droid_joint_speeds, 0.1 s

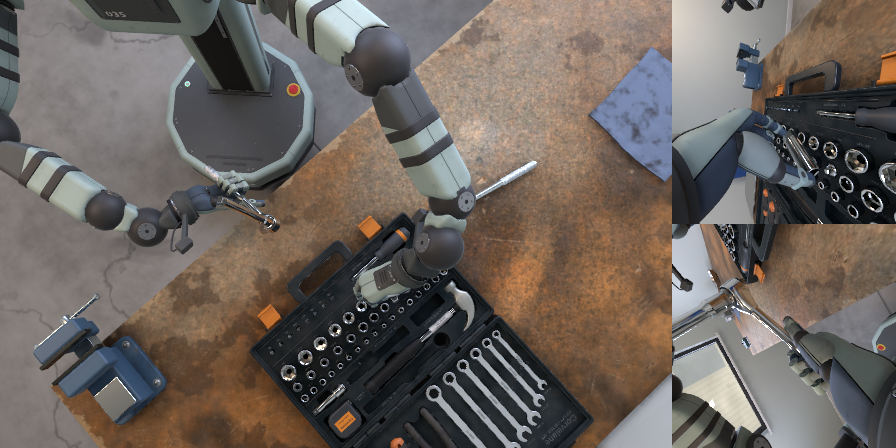R joints 80 7 84 73 17 -54 48, 389 205 130, -62 64 45, -9 52 -85, 0, tips 53 81 66, 19 36 48, 4 36 44, -10 35 40. L joints 123 42 -9 52 -46 -50 -83, 592 454 93, 35 14 -93, -28 96 3, 42, tips 13 1 105, 12 -70 105, 5 -37 53, -9 -36 47. Torso joints 725. Camera 568 378 984, -11 -1 -99, -6 100 0

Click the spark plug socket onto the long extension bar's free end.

[0.11, 0.00, 0.13, 0.27, 0.60, 0.01, 1.00, 1.00, 0.000, 0.000, 0.000, 0.000, 0.000, 0.000, 0.000, 0.000, 0.000, 0.000, 0.000, 0.000, -0.13, -0.20, 0.27, 0.01, -0.40, -0.58, -0.27, 0.66, 0.000, 0.000, 0.000, 0.000, 0.000, 0.000, 0.000, 0.000, 0.000, 0.000, 0.000, 0.000, 0.000]
